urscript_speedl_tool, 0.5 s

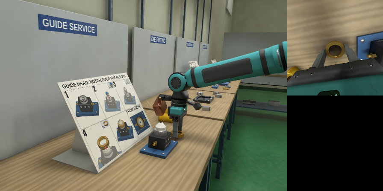R 158 346 921, 0 100 0, -41 0 -91, 58. Camera 368, 1 20 98, 100 -3 0

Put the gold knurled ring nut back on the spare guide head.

speedl(in_tool([-0.013, 0.054, -0.120, 0.01, 0.00, -0.72]), a=5)
rq_move(149)
